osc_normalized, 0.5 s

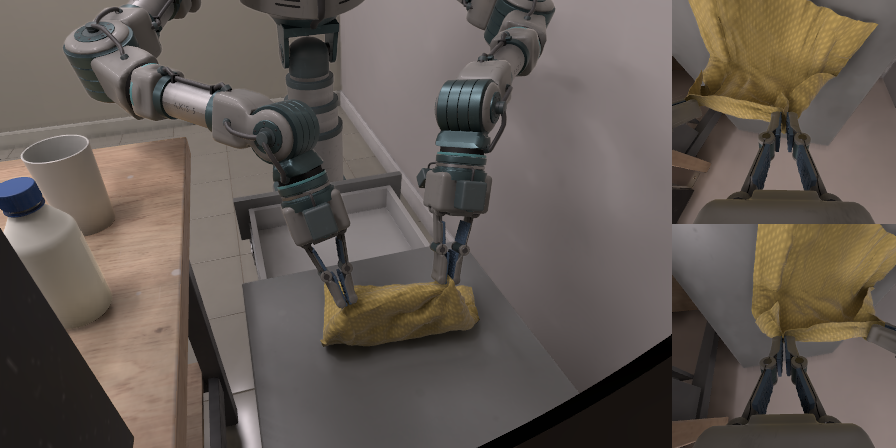R 702 -130 724, 45 18 -88, -5 98 18, 2. L 708 15 724, 41 -24 -88, 14 97 -19, 6. Camera 1078 -239 1139, -76 21 -61, 29 96 -3

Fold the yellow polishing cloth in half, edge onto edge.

[-0.086, -0.003, -0.383, 0.005, 0.055, -0.003, 0.95, -0.087, 0.005, -0.378, 0.006, 0.059, 0.006, 0.87]
